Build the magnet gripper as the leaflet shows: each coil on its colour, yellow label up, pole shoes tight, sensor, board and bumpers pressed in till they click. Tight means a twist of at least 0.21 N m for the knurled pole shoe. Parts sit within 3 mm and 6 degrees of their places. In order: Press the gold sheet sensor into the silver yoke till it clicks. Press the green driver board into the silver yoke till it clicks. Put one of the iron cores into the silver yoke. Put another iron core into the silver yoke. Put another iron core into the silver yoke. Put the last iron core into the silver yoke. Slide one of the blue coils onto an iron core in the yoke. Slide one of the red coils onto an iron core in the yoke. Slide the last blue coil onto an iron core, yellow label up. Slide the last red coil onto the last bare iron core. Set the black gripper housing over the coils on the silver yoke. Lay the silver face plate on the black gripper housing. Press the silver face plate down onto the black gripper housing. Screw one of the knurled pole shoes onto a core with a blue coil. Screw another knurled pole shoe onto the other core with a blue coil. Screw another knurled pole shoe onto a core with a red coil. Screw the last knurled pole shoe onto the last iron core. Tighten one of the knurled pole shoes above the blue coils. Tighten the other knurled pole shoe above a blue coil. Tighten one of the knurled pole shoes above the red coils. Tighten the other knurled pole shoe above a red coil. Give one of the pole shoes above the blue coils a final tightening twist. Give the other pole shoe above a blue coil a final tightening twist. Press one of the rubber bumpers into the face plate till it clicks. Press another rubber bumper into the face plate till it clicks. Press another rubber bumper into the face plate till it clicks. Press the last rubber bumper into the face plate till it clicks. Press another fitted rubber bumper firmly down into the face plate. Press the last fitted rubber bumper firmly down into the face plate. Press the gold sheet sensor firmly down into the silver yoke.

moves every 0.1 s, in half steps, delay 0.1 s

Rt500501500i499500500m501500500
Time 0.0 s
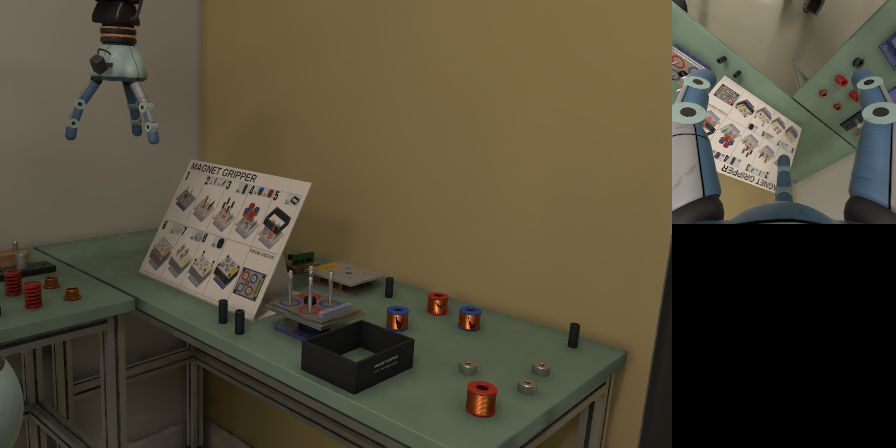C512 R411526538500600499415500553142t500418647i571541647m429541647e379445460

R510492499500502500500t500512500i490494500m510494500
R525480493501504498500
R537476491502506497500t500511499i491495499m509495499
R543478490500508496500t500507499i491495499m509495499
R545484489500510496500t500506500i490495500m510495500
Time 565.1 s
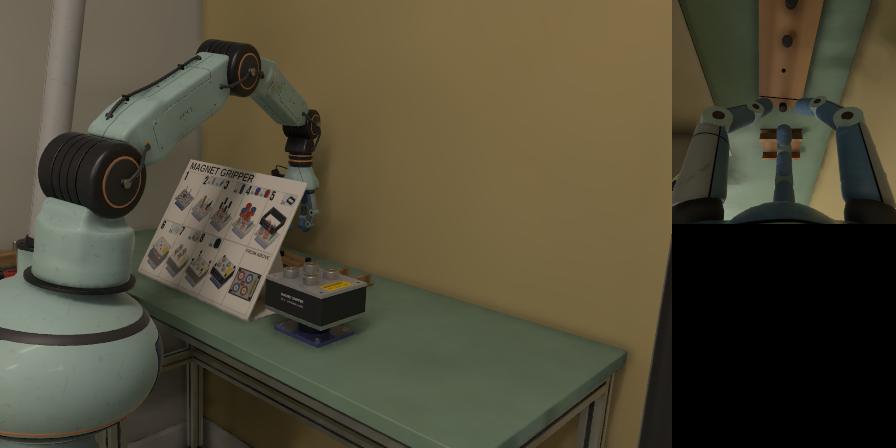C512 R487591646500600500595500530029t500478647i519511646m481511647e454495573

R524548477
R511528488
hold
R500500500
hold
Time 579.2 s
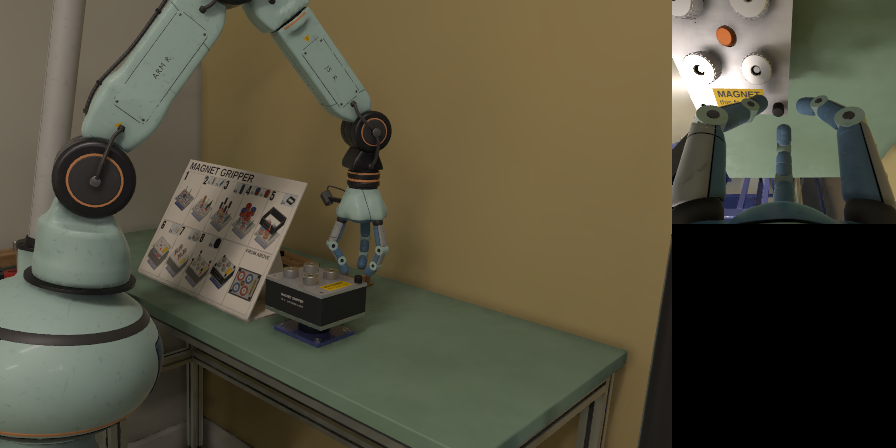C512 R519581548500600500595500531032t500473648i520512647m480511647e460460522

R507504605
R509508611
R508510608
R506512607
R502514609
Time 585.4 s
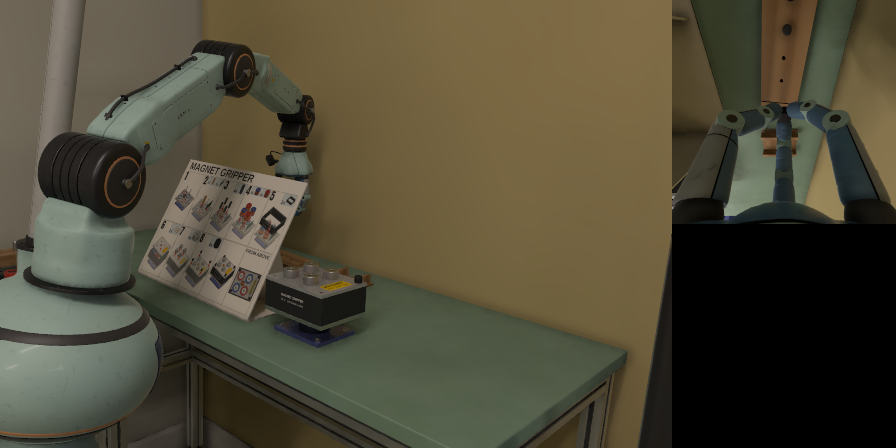C512 R482579653500600501595500531000t500493644i507503644m494504644e450494574

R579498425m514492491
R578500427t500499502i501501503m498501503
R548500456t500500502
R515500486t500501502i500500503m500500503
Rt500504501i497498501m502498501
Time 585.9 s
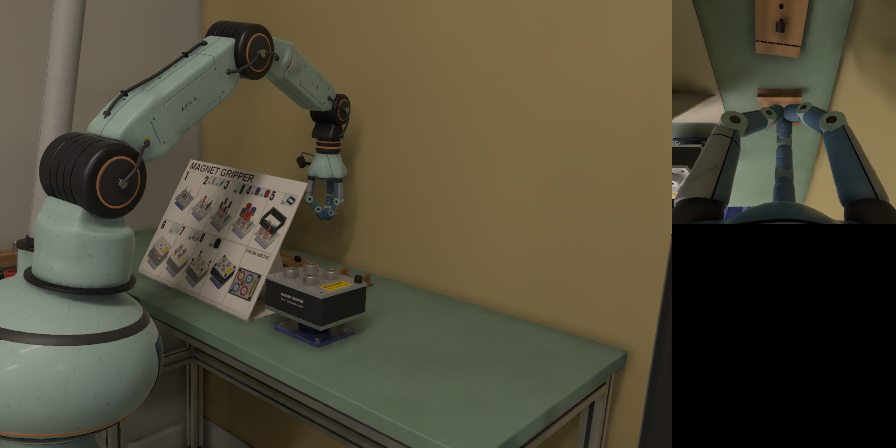C512 R501578635499600501595501531001t500492646i508504646m492505646e459487564

R499500502500500500500t500501500i499500500m499500500
R491502508t500485499i512507499m487507499
R478506519t500484499i514508499m486508499
R466518527t500485499
R463530529
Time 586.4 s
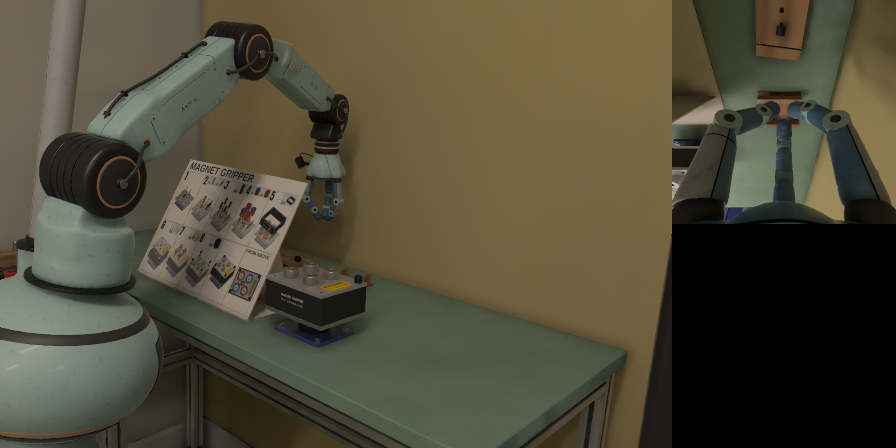C512 R498579637499600501595501531024t500480647i517510646m483510646e457488566

R464536530t500497500
R464540530498500499500
R465544529
R468544528
R474542522
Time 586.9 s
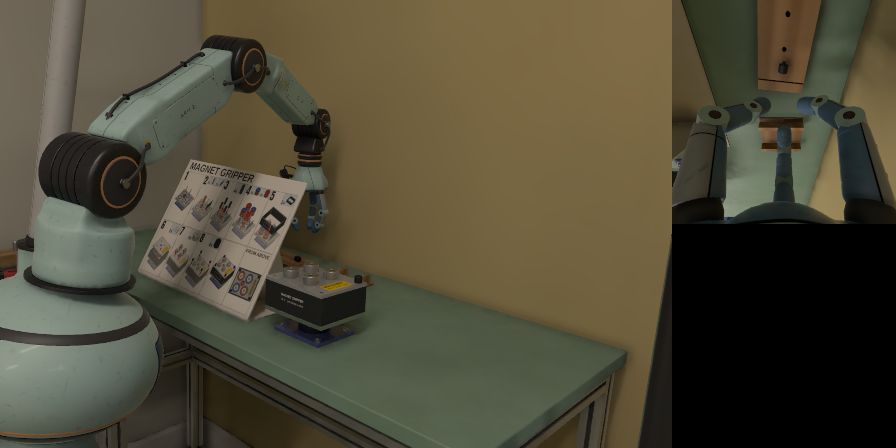C512 R488590645500600500595500531033t500475647i521512647m479513646e454496573

R479542516
R487530511
R495512504
hold
hold
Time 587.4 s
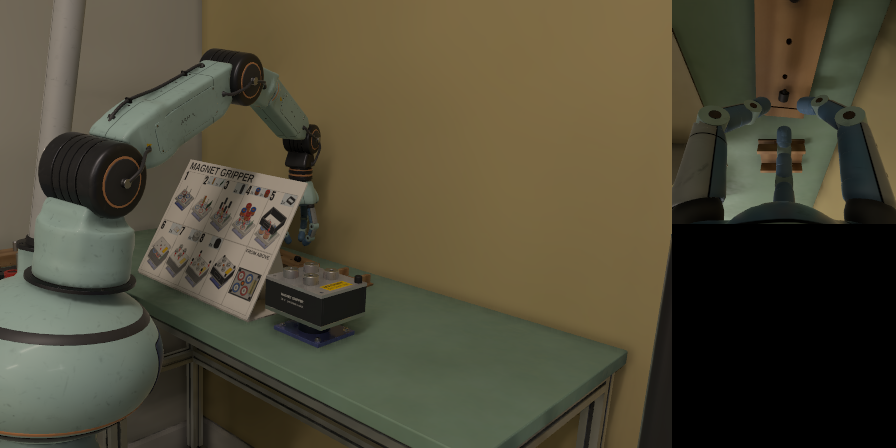C512 R484597649500600500595500531033t500475647i521512647m479513646e453499576

R507500492507480504500t500499500i502501500m499501500
R512500486514460508500
R515500486520448509500i501501500
R511502488523442508500t500499500m499500500
R509502492524442507500
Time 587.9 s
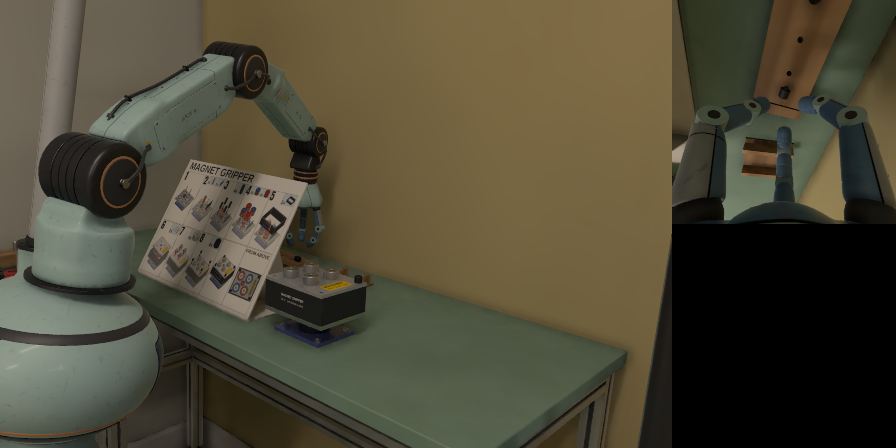C512 R486598646492599510581500558036t500474647i523513647m478513646e457494571

R507502492527442506500
R507502492528442504500
R508502493530440501500
R507504492531442499500
R507504492533444498500
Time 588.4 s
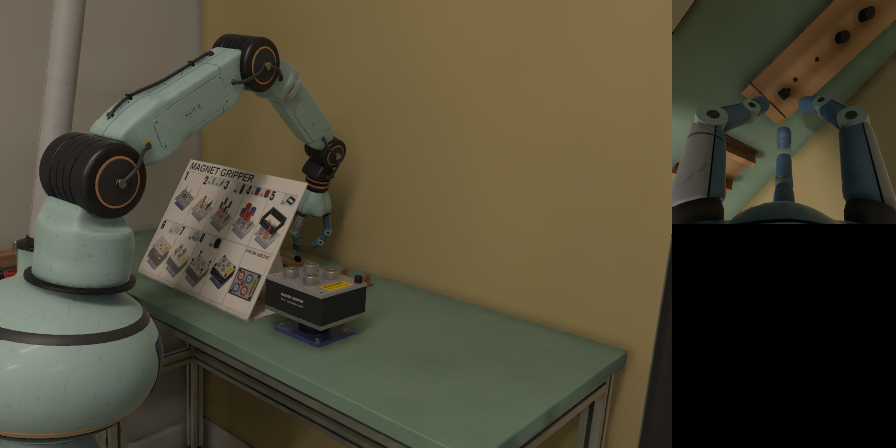C512 R488598645478594528539482590036t500474647i523513647m477513646e463492565

R507506492534444496500
R507506492536446493500
R507506492537448491500
R506506494538450489500
R506508494541450489500
